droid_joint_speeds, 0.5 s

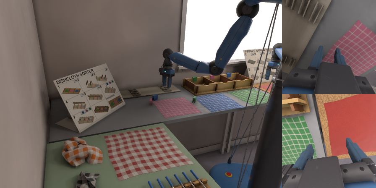R joints -8 7 106 0 -112 -22, 464 -164 112, 0 0 -100, 50 -86 0, 93. L joints 72 14 93 0 -107 -111, 219 630 95, 0 0 -100, -63 -78 0, 34. Torso joints 741. Base. Camera -1259 619 629, 92 12 -38, 13 -99 0

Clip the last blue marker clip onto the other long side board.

[0.00, 0.00, 0.00, 0.00, 0.00, 0.00, 0.02, 0.27, 0.30, -0.55, 0.01, 0.25, -0.19, 0.59, 0.000, 0.000, 0.000, 0.000]
